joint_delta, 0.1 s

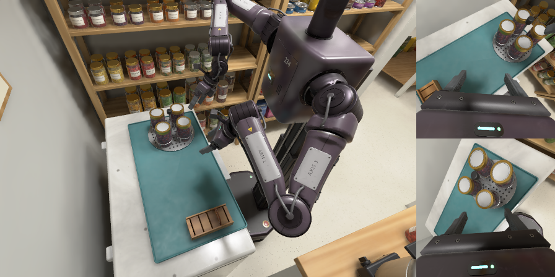R joints 107 56 -121 141 -62 -33 27, 391 -164 1084, 46 9 -88, -55 -76 -36, 86. L joints 45 46 -61 140 -83 -54 -45, 373 67 1086, 52 -27 -81, -47 -88 0, 88. Torso joints 887. Base. Camera 490 572 1729, -15 -62 -77, -99 15 7

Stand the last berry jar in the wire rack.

R500498501502498500505500 B500500500
